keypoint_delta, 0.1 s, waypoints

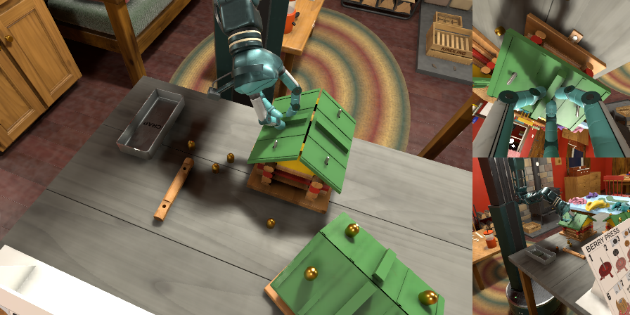R 104 456 417, 53 82 -22, 37 1 93, 16, tips 0 -18 151, 13 8 150, -13 8 150. Base. Camera 590, 2 82 57, 100 -2 0

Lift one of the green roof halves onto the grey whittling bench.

R500480499506500517494500487t500516492i484491491m515491490 B500500500
